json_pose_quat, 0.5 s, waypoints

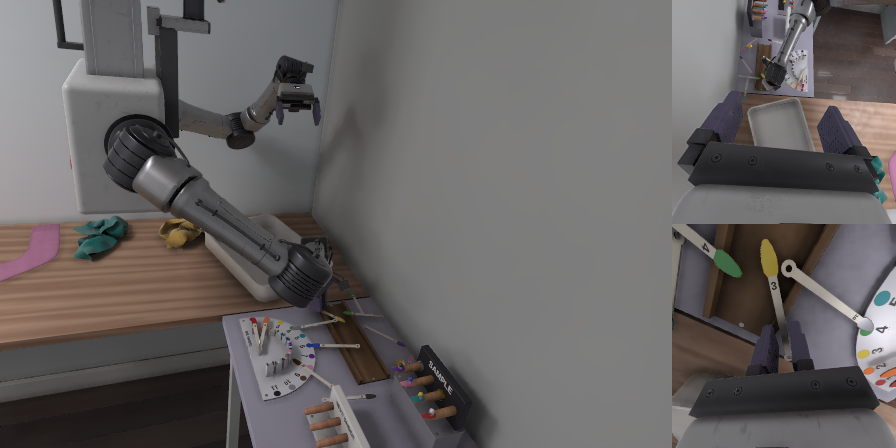R 485 -163 834, 13 -16 -98, -78 -63 0, 18. L 453 83 1306, -4 -80 -60, -100 8 -4, 94. Base. Camera 49 -1103 1614, 39 81 -45, 92 -36 14
{"right": {"position": [0.485, -0.163, 0.834], "rotation": [0.044, 0.898, -0.427, 0.095], "gripper": 0.018}, "left": {"position": [0.453, 0.083, 1.306], "rotation": [0.315, 0.602, -0.662, 0.316], "gripper": 0.094}, "base": [0.000, 0.000, 0.000]}

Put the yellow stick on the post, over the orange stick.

{"right": {"rotation": [0.043, 0.899, -0.427, 0.091], "gripper": 0.000}}
